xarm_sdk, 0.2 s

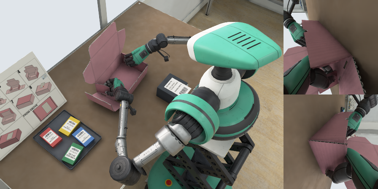R 563 -72 35, 74 10 -66, -12 99 1, 4, tips 17 37 124, 21 56 124, 4 57 125, -12 58 120, -28 57 109. L 522 148 27, 76 23 -61, -18 97 13, 0, tips 14 -37 124, 17 -51 125, 5 -50 123, -12 -46 121, -28 -49 109. Base. Camera -107 746 1164, 34 -49 -80, -80 -60 3
right.set_servo_cartesian([562.7, -72.3, 35.2, 179.4, 48.6, -173.5])
right.set_gripper_position(38)
right.move_thumb(16.8, 36.9, 123.7)
right.move_index(21.2, 55.8, 124.3)
right.move_middle(4.2, 56.6, 124.5)
right.move_ring(-12.4, 58.1, 120.4)
right.move_little(-27.6, 57.1, 109.3)
left.set_servo_cartesian([522.1, 148.5, 27.0, 167.7, 51.6, -179.0])
left.set_gripper_position(0)
left.move_thumb(13.9, -37.3, 123.6)
left.move_index(16.8, -50.7, 125.0)
left.move_middle(4.6, -49.6, 122.8)
left.move_ring(-12.0, -45.6, 120.8)
left.move_little(-28.1, -49.2, 109.5)
base.move(0.0, 0.0, 0.0)

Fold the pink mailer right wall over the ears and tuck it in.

right.set_servo_cartesian([561.0, -72.2, 28.3, 178.9, 50.6, -173.4])
right.set_gripper_position(4)
right.move_thumb(17.8, 50.9, 118.7)
right.move_index(20.2, 49.8, 122.3)
right.move_middle(4.3, 53.7, 122.6)
right.move_ring(-12.4, 58.1, 121.4)
right.move_little(-27.4, 56.2, 109.1)
left.set_servo_cartesian([522.4, 148.3, 25.6, 167.6, 51.7, -179.0])
left.move_thumb(14.8, -53.5, 117.5)
left.move_index(19.8, -34.9, 118.1)
left.move_middle(4.8, -48.5, 122.6)
left.move_ring(-12.1, -43.7, 119.9)
left.move_little(-27.9, -50.1, 109.5)
base.move(0.1, 0.0, 0.0)
